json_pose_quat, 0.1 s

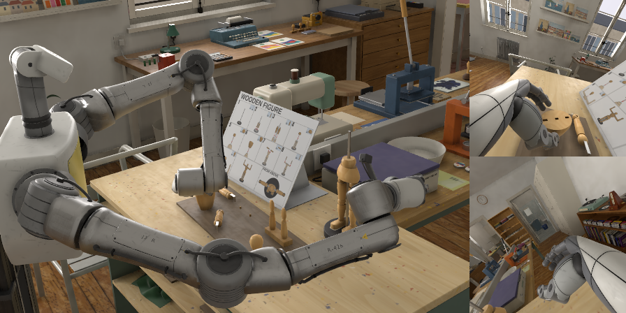R 872 -155 280, 14 91 -39, 99 -15 0, 39, tips 14 23 134, 26 78 136, 7 78 135, -11 43 71. L 441 331 82, 54 52 -66, 70 -72 0, 55, tips 13 -16 134, 25 -88 135, 7 -87 135, -11 -44 71. Base. Camera 328 -1374 939, 12 91 -40, 99 -15 -5
{"right": {"position": [0.872, -0.155, 0.280], "rotation": [0.358, -0.633, -0.543, -0.420], "gripper": 0.039, "thumb": [0.014, 0.023, 0.134], "index": [0.026, 0.078, 0.136], "middle": [0.007, 0.078, 0.135], "ring": [-0.011, 0.043, 0.071]}, "left": {"position": [0.441, 0.331, 0.082], "rotation": [0.155, -0.843, -0.343, -0.383], "gripper": 0.055, "thumb": [0.013, -0.016, 0.134], "index": [0.025, -0.088, 0.135], "middle": [0.007, -0.087, 0.135], "ring": [-0.011, -0.044, 0.071]}, "base": [0.000, 0.000, 0.000]}

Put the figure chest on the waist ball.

{"right": {"position": [0.872, -0.155, 0.281], "index": [0.026, 0.079, 0.135], "ring": [-0.011, 0.044, 0.071]}, "left": {"position": [0.450, 0.339, 0.067], "rotation": [0.154, -0.844, -0.343, -0.383], "gripper": 0.050, "thumb": [0.012, -0.017, 0.134], "index": [0.025, -0.087, 0.135], "middle": [0.007, -0.086, 0.135], "ring": [-0.011, -0.043, 0.070]}}
